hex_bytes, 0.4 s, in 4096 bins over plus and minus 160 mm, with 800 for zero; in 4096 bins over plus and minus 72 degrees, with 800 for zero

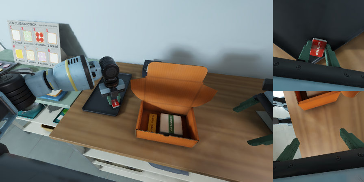R 356 343 186, -34 94 8, 22 -1 98, 110. L -117 471 389, -2 100 -1, 92 3 40, 35. Base. Camera 492, 0 71 70, 100 0 0

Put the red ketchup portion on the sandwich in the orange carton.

80080080080080080000C8017F369C800800800B60800800800
